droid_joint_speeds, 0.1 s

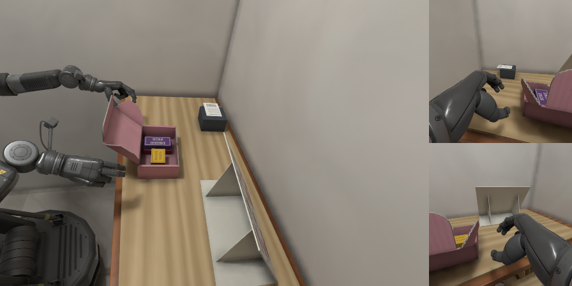R joints -5 24 -45 126 -51 -72 108, 391 -125 138, 68 25 -69, 62 -69 37, 45, tips 15 17 124, 23 76 125, 6 77 125, -10 40 66, -21 40 60. L joints -7 23 -2 114 27 -33 37, 474 225 138, 50 -52 -69, -86 -34 -37, 45, tips 15 -17 124, 24 -77 125, 6 -76 125, -10 -41 66, -21 -39 60. Torso joints 352. Base. Camera 391 -644 716, 41 64 -65, 91 -38 19

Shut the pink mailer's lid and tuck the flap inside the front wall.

[0.01, -0.04, -0.02, -0.02, -0.02, -0.01, -0.01, 0.53, 0.000, 0.000, 0.000, 0.000, 0.000, 0.000, 0.000, 0.000, 0.000, 0.000, 0.000, 0.000, 0.000, 0.000, 0.000, -0.01, -0.09, 0.02, 0.02, -0.10, -0.03, 0.01, 0.53, 0.000, 0.000, 0.000, 0.000, 0.000, 0.000, 0.000, 0.000, 0.000, 0.000, 0.000, 0.000, 0.000, 0.000, 0.000, 0.000, 0.000, 0.000, 0.00]
